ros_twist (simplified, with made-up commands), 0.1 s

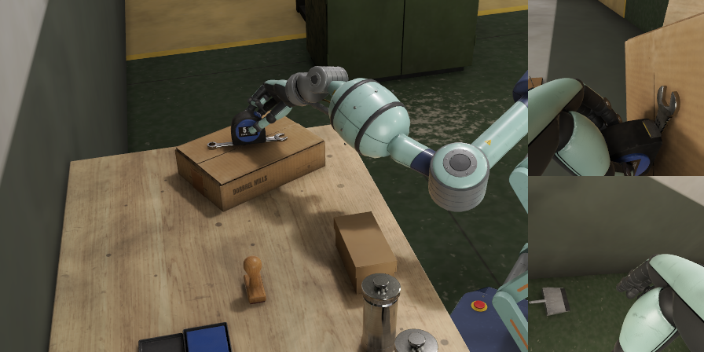R 503 62 1254, 0 0 -100, 100 0 0, 96, tips 15 -12 123, 21 106 124, 4 106 125, -13 107 122. L 625 487 1015, 57 54 -62, -69 73 0, 27, tips 15 -25 124, 24 -66 125, 7 -67 125, -10 -42 56. Camera -176 1501 1726, 51 -66 -55, -82 -57 -6

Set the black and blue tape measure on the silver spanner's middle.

right_twist: {linear: {x: 0.000, y: 0.000, z: 0.000}, angular: {x: 0.00, y: 0.00, z: 0.00}}
right_gripper: {position: 0.096}
right_thumb: {thumb_x: 0.000, thumb_y: 0.000, thumb_z: 0.000}
right_index: {index_x: 0.000, index_y: 0.000, index_z: 0.000}
right_middle: {middle_x: 0.000, middle_y: 0.000, middle_z: 0.000}
right_ring: {ring_x: 0.000, ring_y: 0.000, ring_z: 0.000}
left_twist: {linear: {x: 0.002, y: 0.000, z: -0.006}, angular: {x: 0.00, y: 0.00, z: 0.00}}
left_gripper: {position: 0.012}
left_thumb: {thumb_x: 0.000, thumb_y: 0.097, thumb_z: 0.026}
left_index: {index_x: 0.007, index_y: -0.047, index_z: 0.015}
left_middle: {middle_x: 0.003, middle_y: -0.041, middle_z: 0.016}
left_ring: {ring_x: 0.000, ring_y: 0.000, ring_z: 0.000}
